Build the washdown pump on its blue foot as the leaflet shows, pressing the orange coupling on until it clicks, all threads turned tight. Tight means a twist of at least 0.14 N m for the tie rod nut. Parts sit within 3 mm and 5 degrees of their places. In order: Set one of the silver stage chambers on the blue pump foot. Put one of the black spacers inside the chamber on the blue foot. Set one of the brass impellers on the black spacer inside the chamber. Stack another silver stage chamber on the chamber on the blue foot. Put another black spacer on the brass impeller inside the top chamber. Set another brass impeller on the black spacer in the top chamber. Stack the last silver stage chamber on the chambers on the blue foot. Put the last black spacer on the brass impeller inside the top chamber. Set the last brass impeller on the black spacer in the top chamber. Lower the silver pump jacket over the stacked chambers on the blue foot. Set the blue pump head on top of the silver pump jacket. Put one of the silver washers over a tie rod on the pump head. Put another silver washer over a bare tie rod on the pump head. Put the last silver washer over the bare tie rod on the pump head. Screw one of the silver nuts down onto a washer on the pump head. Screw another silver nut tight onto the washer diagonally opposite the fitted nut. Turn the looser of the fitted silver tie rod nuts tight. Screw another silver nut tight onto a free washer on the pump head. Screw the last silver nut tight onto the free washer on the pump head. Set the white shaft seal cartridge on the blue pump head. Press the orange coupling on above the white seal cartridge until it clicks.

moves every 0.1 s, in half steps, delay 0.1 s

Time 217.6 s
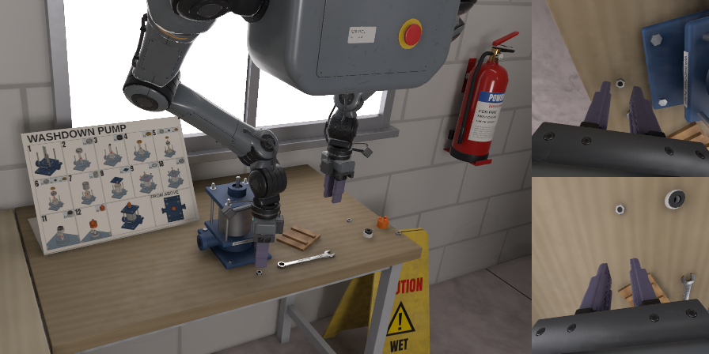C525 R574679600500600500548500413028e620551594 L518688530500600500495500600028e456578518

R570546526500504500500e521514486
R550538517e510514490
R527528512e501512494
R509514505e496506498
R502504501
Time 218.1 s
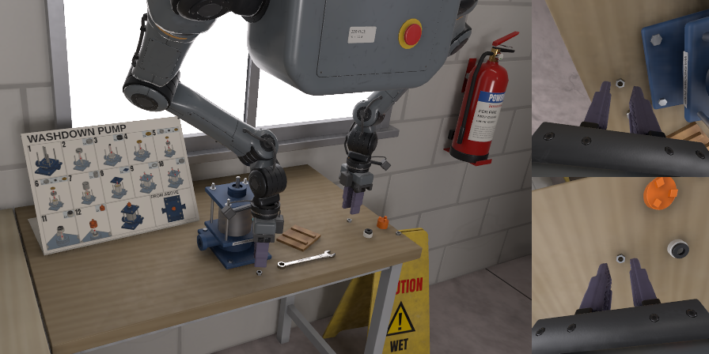C525 R585688604500600500547500412028e622554592 L518688529500600500495500600028e455578518

hold
hold
L501514498500496500500
R500500500 L501530498500492500500
L501532498500494500500
L500524500500496500500
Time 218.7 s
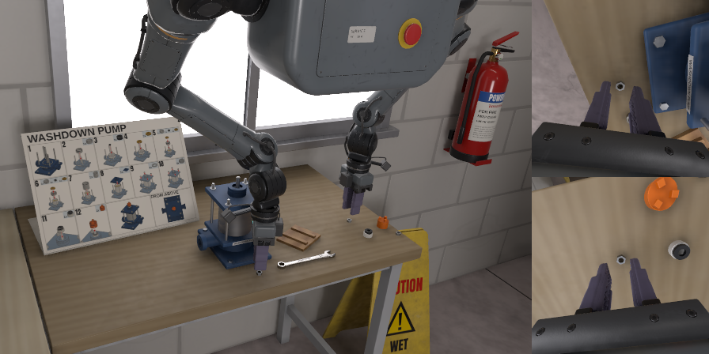C525 R585688604500600500547500412028e622554592 L518692529500600500491500600028e457580516

L499520502
L500518500
hold
L500502500
hold
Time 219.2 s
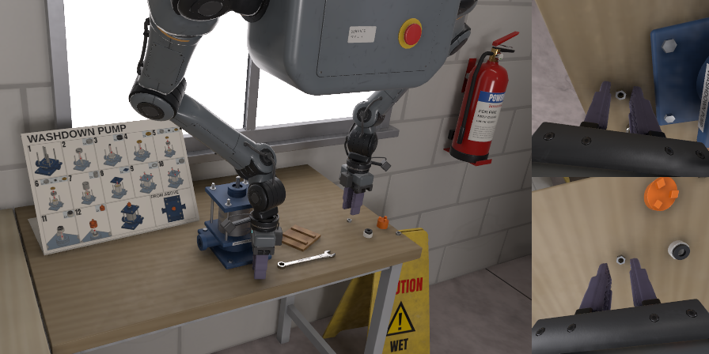C525 R585688604500600500547500412028e622554592 L518697529500600500490500599028e459582515

L500500500500500500482
hold
hold
hold
hold
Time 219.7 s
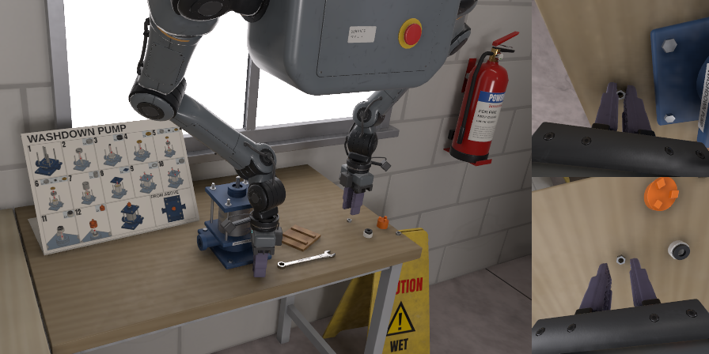C525 R585688604500600500547500412028e622554592 L518697529500600500490500599012e459582515

L500500500500500500497
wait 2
L500482500
L500462500
L499438502e474474515
L499418502e471468521
L500406509e473464522
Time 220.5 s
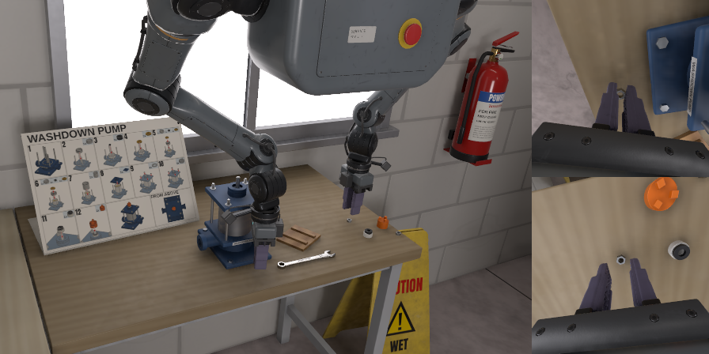C525 R585688604500600500547500412028e622554592 L518689529500600500490500599012e455579517

L498404512500498500500
L498408521500484500500
L498418529499464502500e491470520
L499430536497440501500e501454537
L499442540498420499500e505434550
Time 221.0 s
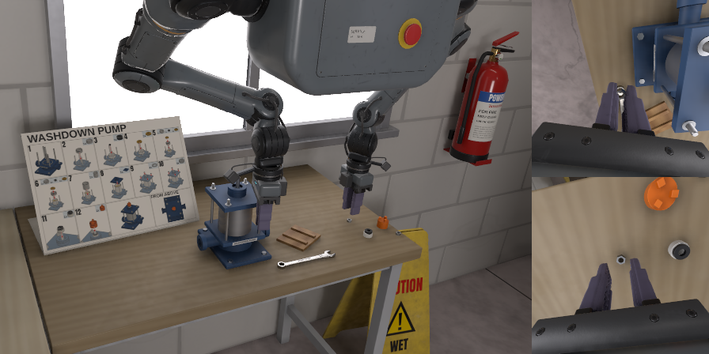C525 R585688604500600500547500412028e622554592 L518662535500600500471500596012e449567524

L497450544500410500500e508424552
L497456548499408502500e510434541
L498464546497410501500e507458524
L498470542500412500500e502480510
L497478539500422500500e503478511
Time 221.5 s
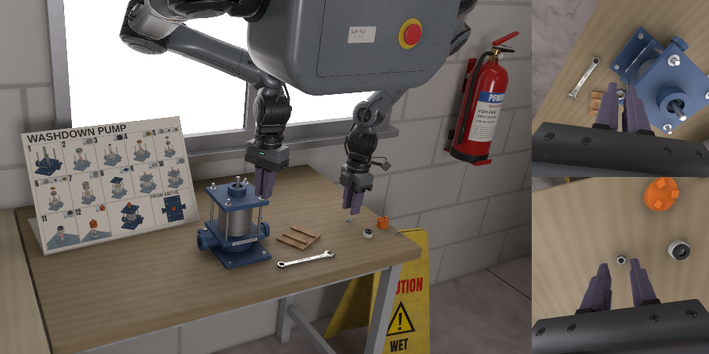C525 R585688604500600500547500412028e622554592 L517649547500600500409500542012e451553533

L498486538500438500500e505480512
L497500530500464500500e506494506
L499514520
L500514509
hold
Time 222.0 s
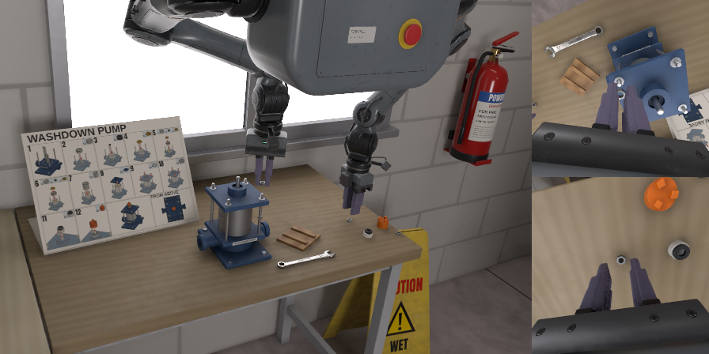C525 R585688604500600500547500412028e622554592 L517648555500600499400500505012e452551535

hold
hold
L501510498
L504520497
L504522497
L500520500
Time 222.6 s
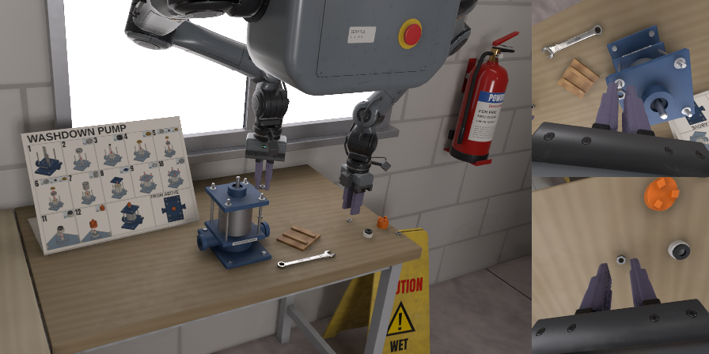C525 R585688604500600500547500412028e622554592 L517652555500600499400500506012e454553534

L499518502
L500516500
L501514498
L500510500
hold
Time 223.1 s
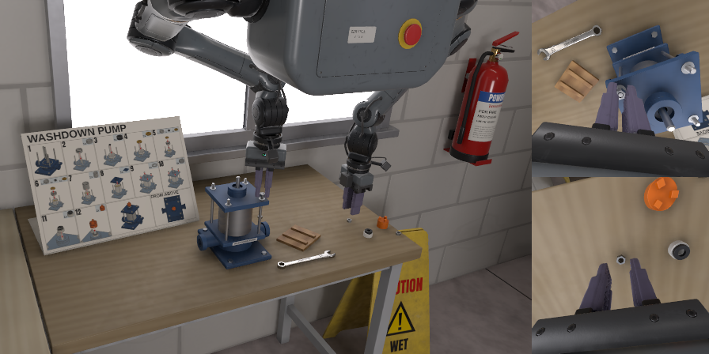C525 R585688604500600500547500412028e622554592 L517656555500600500400500506012e454555534

L500502500
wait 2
L500502500500544500500
L500502500500590500500e508466518
L500502500500606500500
L502502501500606500500
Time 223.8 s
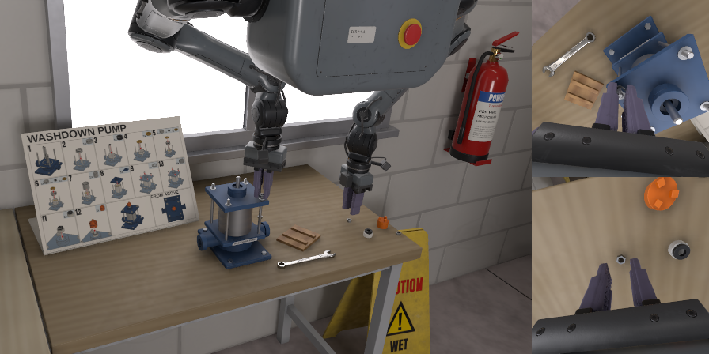C525 R585688604500600500547500412028e622554592 L517656555500600500412500547012e456550537

L502502501500606500500e519464519
L502502501501606498500
L502502501501606498500
L503502499500606500500e510484507
L503502499500606500500e502498501
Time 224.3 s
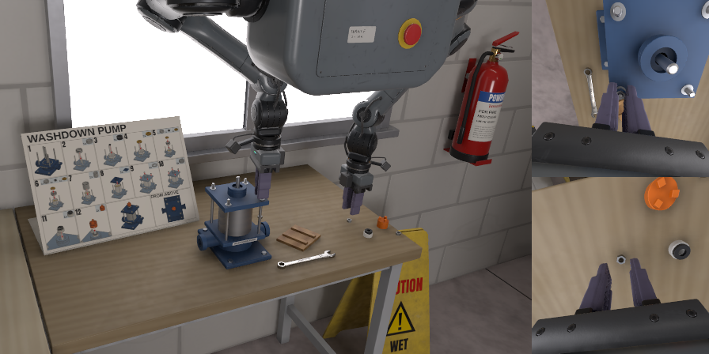C525 R585689604500600500547500412028e622554592 L517656555500600500493500600012e460542541

L503502499500606500500e501508498
L503502499500606500500e499508497
L503502499500606500500e502498501
L503502499501608498500e502498501
L503502499500608500500e498502499
